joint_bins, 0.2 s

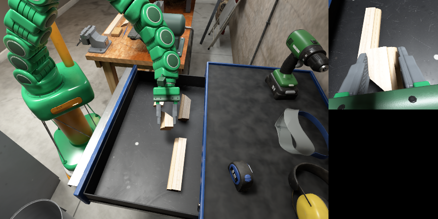R joints -42 14 -8 23 -50 19 -59, 649 334 110, 64 -45 -62, -57 -82 1, 46. Camera 979 103 651, -54 36 -76, 57 82 -2

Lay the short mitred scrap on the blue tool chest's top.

123 127 123 126 124 125 113 98
